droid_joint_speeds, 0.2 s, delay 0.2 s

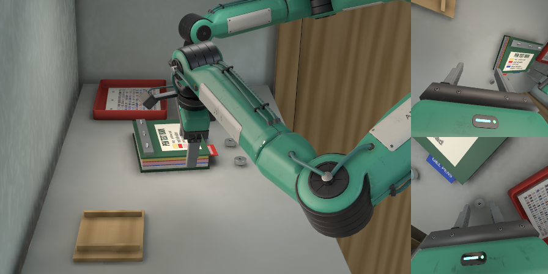R joints 57 54 -69 87 72 -82 -39, 614 -392 43, 0 1 -100, 94 -34 0, 45. L joints 51 23 -54 96 62 -87 70, 605 29 122, 9 -37 -93, 22 -90 38, 75. Torso joints 710. Base. Camera 538 1274 668, 2 -92 -39, -100 -4 3

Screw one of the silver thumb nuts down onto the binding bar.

[-0.05, -0.03, -0.01, -0.06, -0.03, 0.06, -0.03, 0.59, 0.00, 0.00, 0.00, 0.00, 0.00, 0.00, 0.00, 0.32, 0.000, 0.000, 0.000, 0.00]
